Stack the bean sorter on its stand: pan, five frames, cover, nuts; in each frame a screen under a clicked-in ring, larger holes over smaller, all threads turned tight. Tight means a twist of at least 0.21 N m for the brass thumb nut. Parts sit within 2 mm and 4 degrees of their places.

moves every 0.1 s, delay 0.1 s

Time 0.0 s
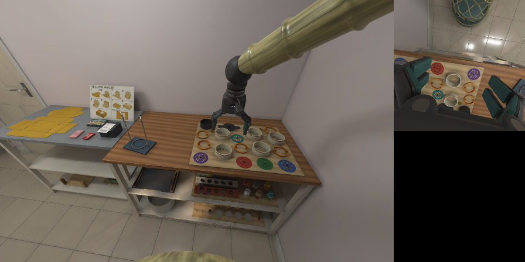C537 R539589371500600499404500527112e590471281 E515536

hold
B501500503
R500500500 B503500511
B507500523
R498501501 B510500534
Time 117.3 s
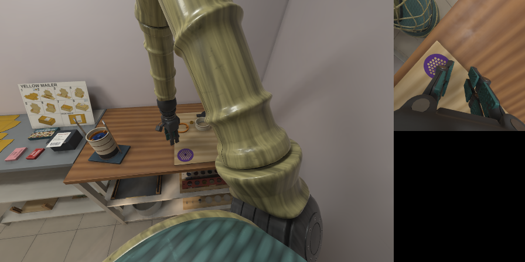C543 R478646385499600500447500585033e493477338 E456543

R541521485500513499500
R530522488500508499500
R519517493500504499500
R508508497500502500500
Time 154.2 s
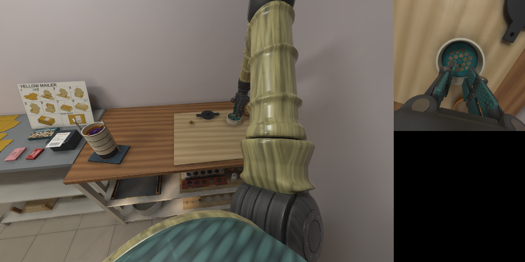C543 R582650459500600500480500598028e556506379 E456543

R534498528500499500503
R538503530
R537501530e524526511
R534500528e524528510
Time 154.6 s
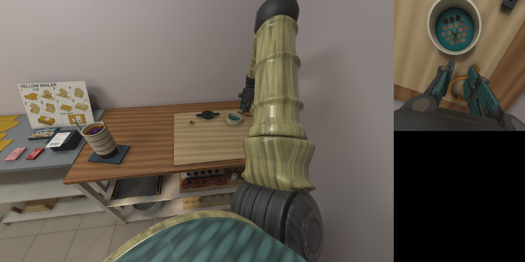C543 R597651471499600499479501598031e564517383 E456543

R532501526501500499503
R524506518
R514509510
R504505502
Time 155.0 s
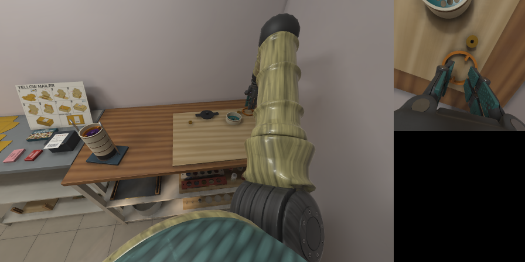C544 R605655478500600499479501598034e566526382 E456543

hold
hold
hold
hold
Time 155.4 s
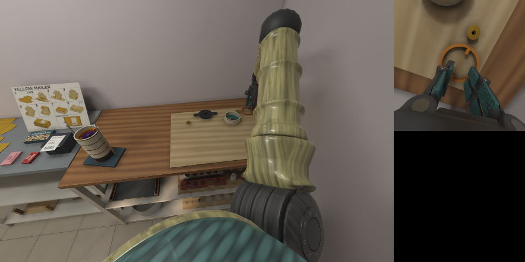C545 R602656473500600500479500598034e559520375 E456543

hold
hold
hold
hold
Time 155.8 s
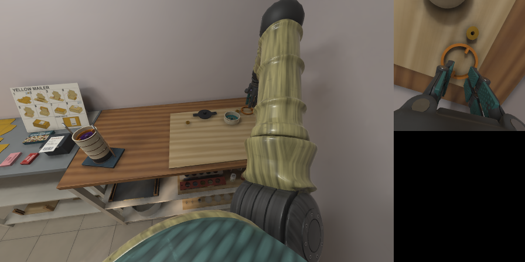C545 R601652473501600502480499598034e556516373 E456543

hold
hold
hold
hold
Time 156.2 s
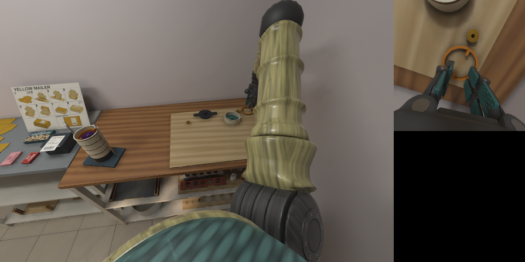C545 R602653472501600500480500598034e559518375 E456543

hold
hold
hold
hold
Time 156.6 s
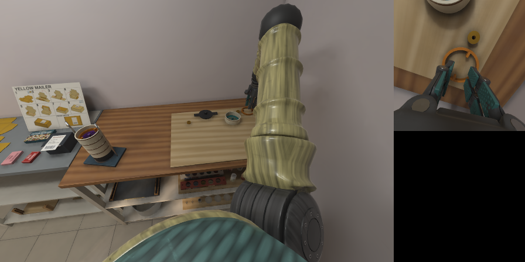C544 R602654474500600500479500598034e561520377 E456543

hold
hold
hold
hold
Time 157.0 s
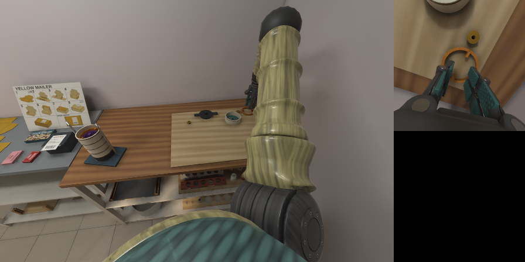C544 R603654475500600500479500598034e562521378 E456543

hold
R495502500
R493502500
R492502499
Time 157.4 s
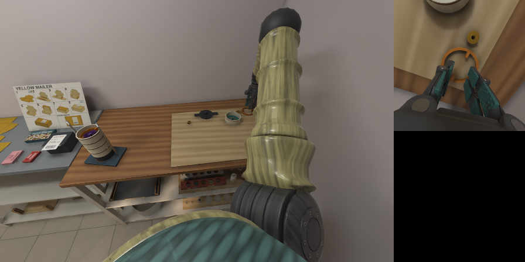C544 R603654475500600500479500598034e562521379 E456543

R493502499
hold
hold
R496512498
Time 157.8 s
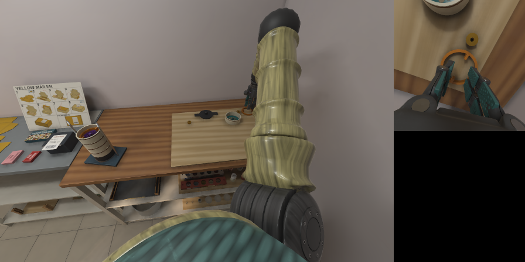C544 R602655475500600500479500598034e562522379 E456543

R496523498
R497525499
R497520500
R498512499
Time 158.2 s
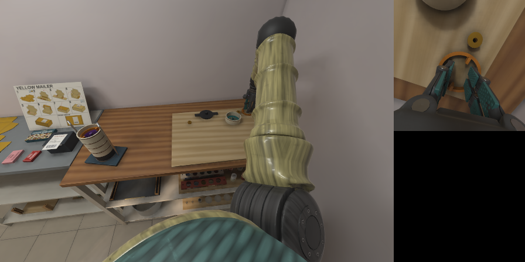C544 R602663476500600500479500598034e564528382 E456543

R498505499500500500523
hold
hold
hold
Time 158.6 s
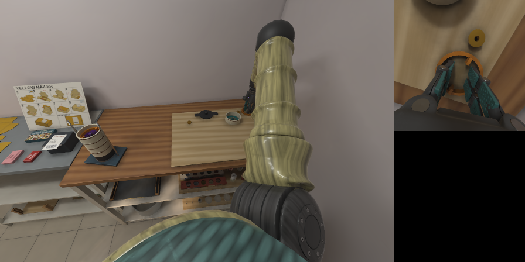C544 R602665475500600500480500598034e563528382 E456543

hold
hold
hold
hold
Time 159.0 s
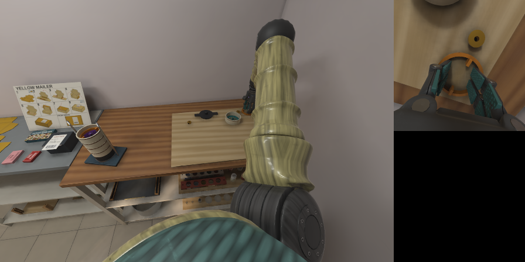C544 R602665475500600500480500598053e563528382 E456543

hold
hold
R497487498
R495473498500499500500
R489464494500496500500
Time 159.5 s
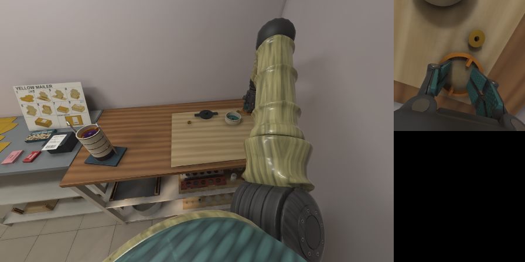C544 R602661475500600500479500598053e562523379 E456543

R482465488500491500500
R472477484500486500500
R466492480500483500500
R464500478499481500500
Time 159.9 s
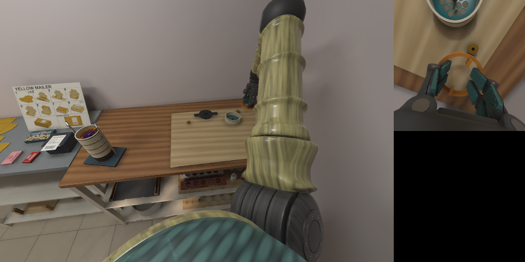C544 R594649469500600501465499594053e557510372 E456543

R466501479499481500500
R466501479500481500500e514513506
R467502480500481500500e515512505
R469502480499482500500
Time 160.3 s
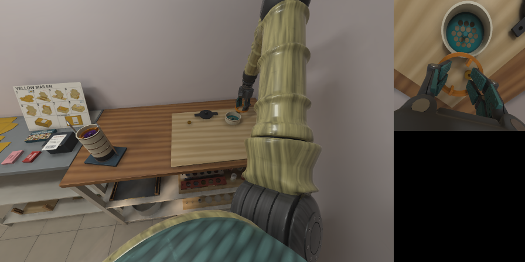C544 R581649461500600501440500580053e557503370 E456543

R471503481499482500500
R477507485499485501500
R484510489499489501500
R494509496
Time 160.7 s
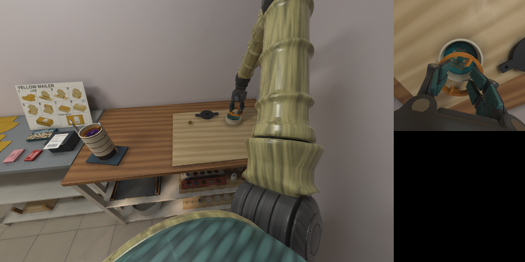C544 R572649456501600500422500563053e560502372 E456543

R501507502500498501500
hold
hold
hold
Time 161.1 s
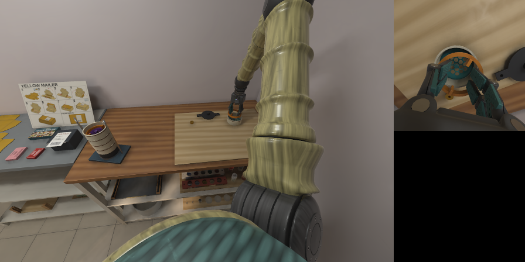C543 R574651458500600500420500560053e565505376 E456543

hold
R496493495
R496491494
R496491494
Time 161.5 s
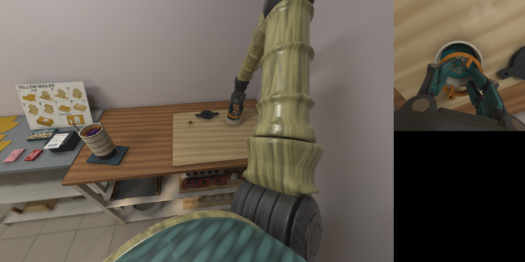C544 R571652455499600500420500560053e560502371 E456543

R496493495
R497496496
hold
hold
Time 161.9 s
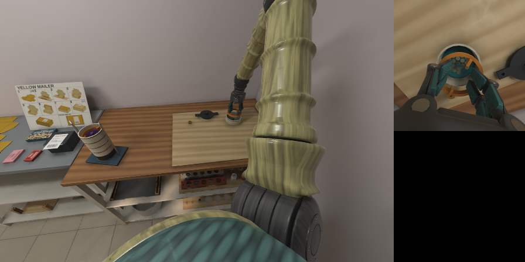C544 R570650454500600500420500560053e559500370 E456543

hold
hold
hold
hold
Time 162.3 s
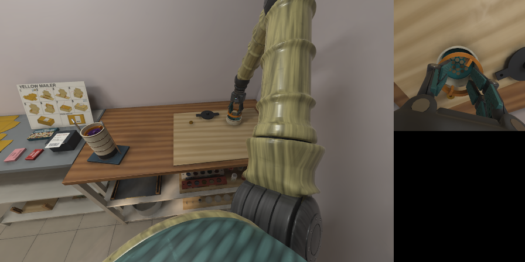C543 R573649456500600500420500560053e564503374 E456543

hold
hold
hold
hold
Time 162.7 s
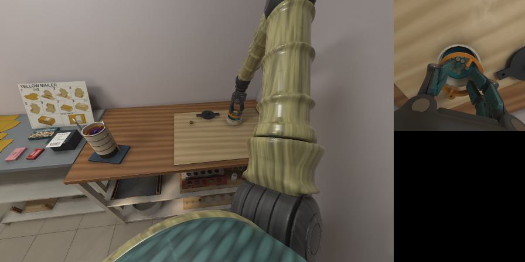C543 R574651457500600500420500560053e564504375 E456543

hold
hold
hold
hold
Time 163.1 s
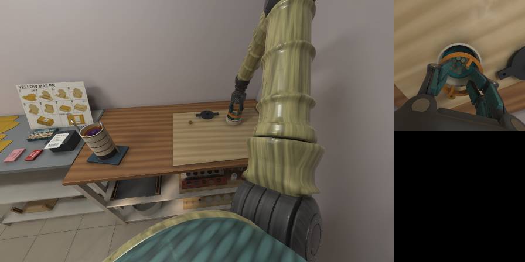C544 R572650455500600500420500560053e561502372 E456543

R498498497
hold
hold
hold
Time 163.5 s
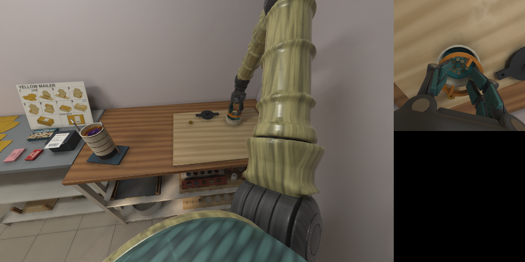C544 R572649455500600500420500560053e562502373 E456543

hold
hold
hold
hold
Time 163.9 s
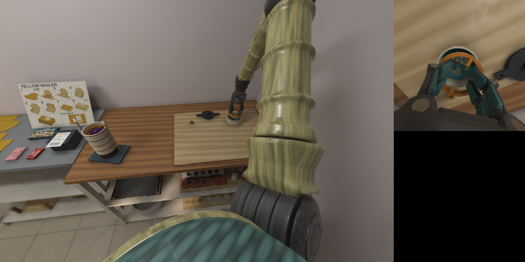C543 R574649457500600500420500560053e565504376 E456543

hold
hold
hold
hold
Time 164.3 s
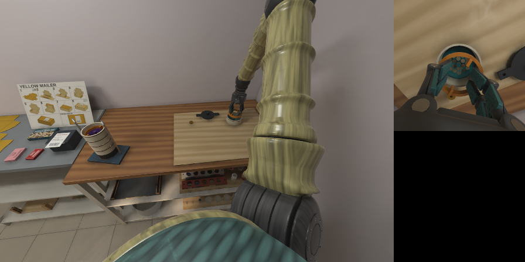C543 R574651456500600500420500560053e563503374 E456543

hold
hold
hold
hold
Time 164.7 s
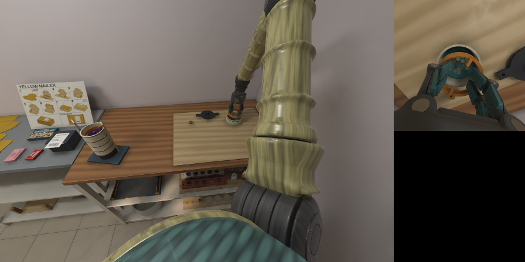C544 R573650456500600500420500560053e563502373 E456543

hold
hold
R501502501
R503503502
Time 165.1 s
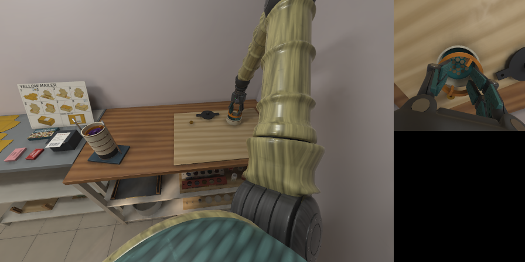C543 R574649457500600500420500560053e565503375 E456543

R504504503
R503504502
hold
hold
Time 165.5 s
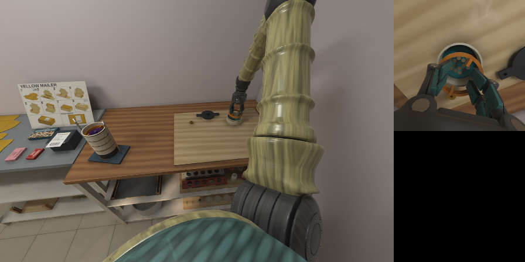C543 R575651458500600500420500560053e565505375 E456543

hold
hold
hold
hold
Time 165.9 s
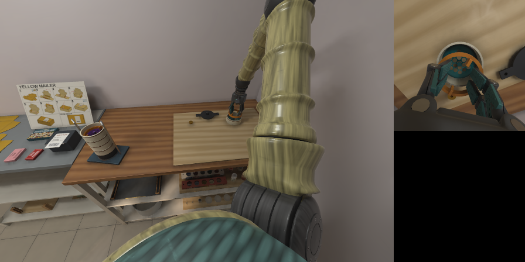C544 R574651456500600500420500560053e563504373 E456543

hold
hold
hold
hold
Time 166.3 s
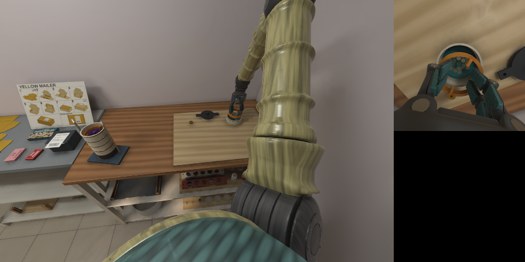C543 R574651457500600500420500560053e564504374 E456543

hold
hold
hold
hold
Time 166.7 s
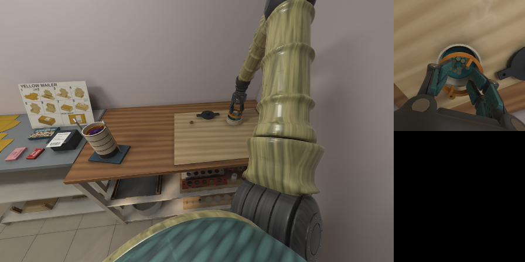C543 R575651458500600500420500560053e566505376 E456543

hold
R499498499
hold
hold
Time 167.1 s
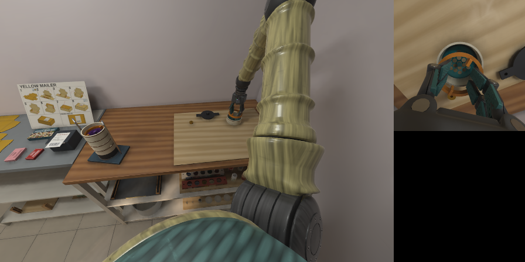C543 R575651457500600500420500560053e564505375 E456543

hold
hold
hold
hold
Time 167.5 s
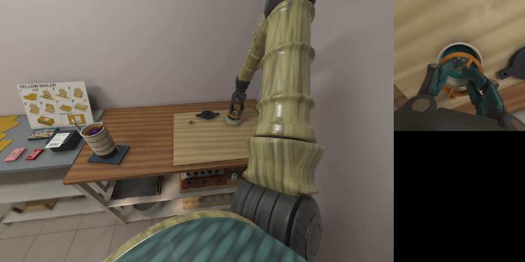C543 R574651457500600500420500560053e564504374 E456543

hold
hold
hold
R499503495
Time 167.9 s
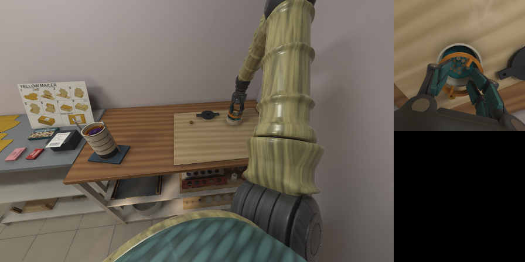C543 R575651458500600500420500560053e566505376 E456543

R497505491
R497506493
R498505497
R499505498
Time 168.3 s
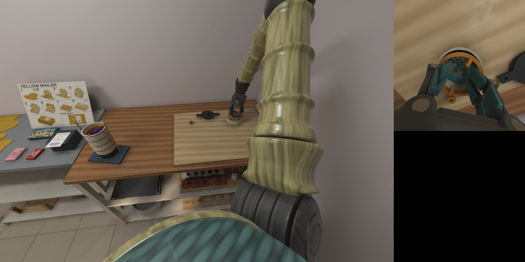C543 R574653455500600500420500560053e565505376 E456543

R499505499
R500509499
R500513499
R500514500
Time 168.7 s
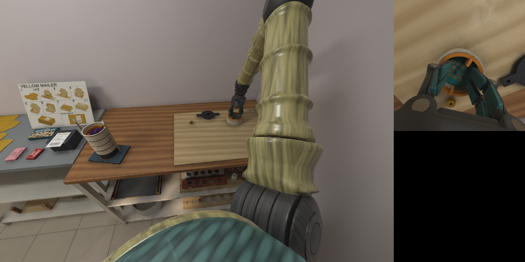C543 R574657455500600500420500560053e566508378 E456543

R500513500
R500507499
hold
R499501499500500500490
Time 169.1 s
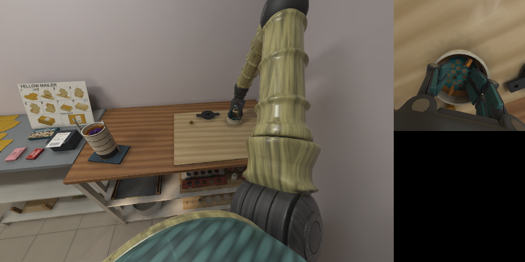C543 R574661455500600500420500560053e565510379 E456543

R499500499500500500490
R499500499500500500490
R500500500500500500493
hold
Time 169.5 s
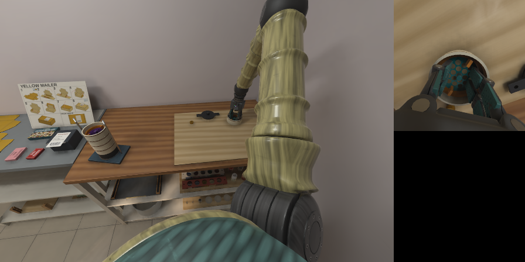C543 R574661455500600500420500560041e565510380 E456543

hold
hold
hold
R500493499
R500488499
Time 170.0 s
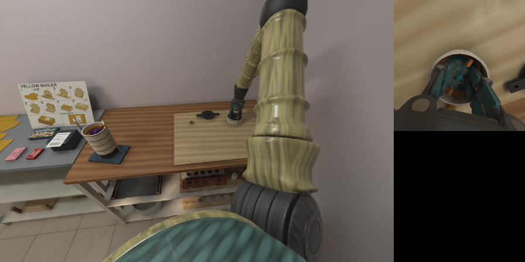C543 R574661455500600500420500560040e565510379 E456543

R499490499
R499496499500501500527
hold
hold
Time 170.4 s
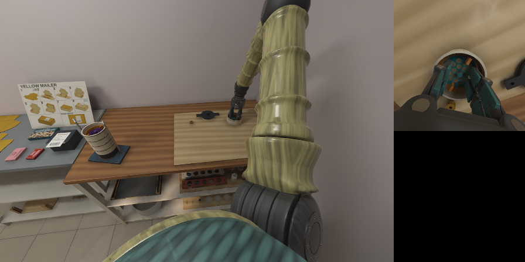C543 R574658455500600500420500560054e565508379 E456543

R500499499
R500499499
R500502499
R499506499
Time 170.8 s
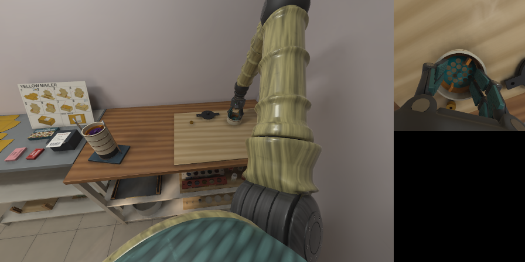C543 R574659455500600500420500560064e565508379 E456543

R499512499
R500516499
R500518499
hold
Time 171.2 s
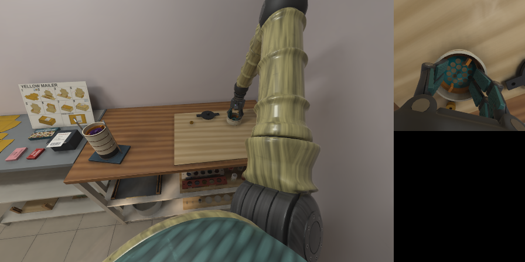C543 R575660457501600500420500561065e564510381 E456543

R500509499
R500502499
R500499499e508498497
R500497499500499501505
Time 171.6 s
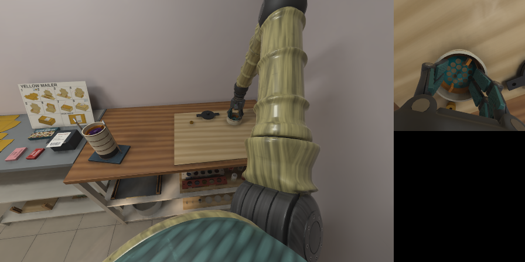C543 R574659455501600500420501561064e564509379 E456543

R500492499
R500487499
R499490499
hold
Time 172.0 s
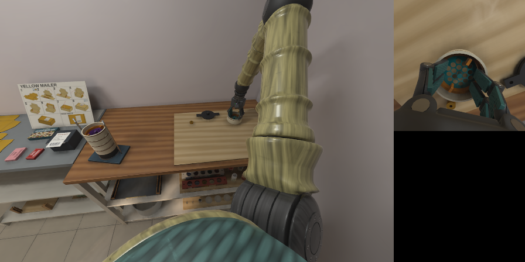C543 R574656455500600500420500560067e565506377 E456543

hold
hold
hold
hold
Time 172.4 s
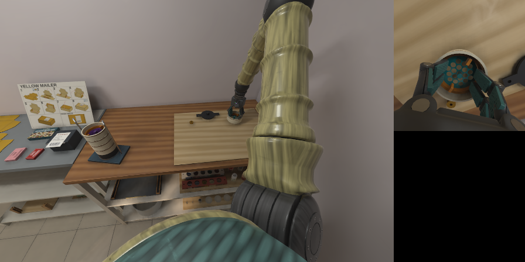C543 R574656455500600500420500560067e565506377 E456543

R499497499
R499497498
R499498499
R499499499
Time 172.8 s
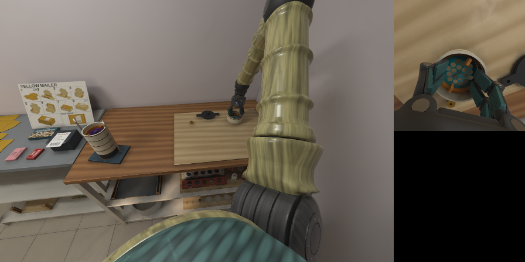C543 R574655455500600500420500560067e566506377 E456543

hold
hold
R500496499
R500485499
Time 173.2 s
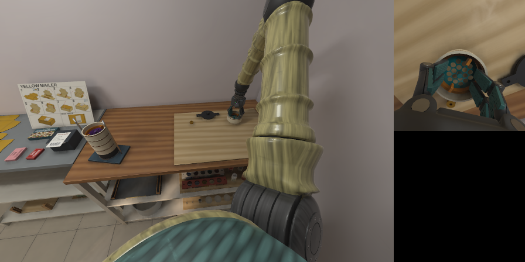C543 R574655455500600500420500560067e565506377 E456543

R496473498
R483467494500499500500
R468468490500498500500
R456475487500496499500
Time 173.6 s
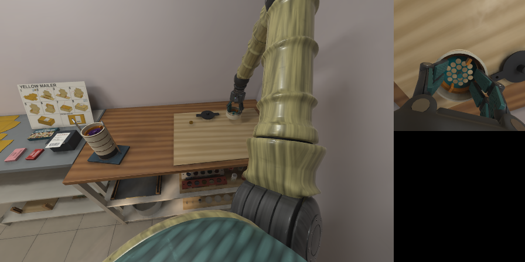C544 R566644452499600500419500559067e558496369 E456543

R449482484500495499500
R446486483500496500500
R447487484500496500500
R448488485500495500500e480493495
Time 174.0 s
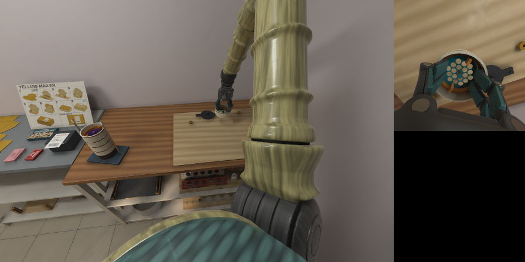C543 R544637446501600501415500553067e544488364 E456543

R450489487499495501500
R452490488499496501500
R453492489499496501500
R451491488500495501500
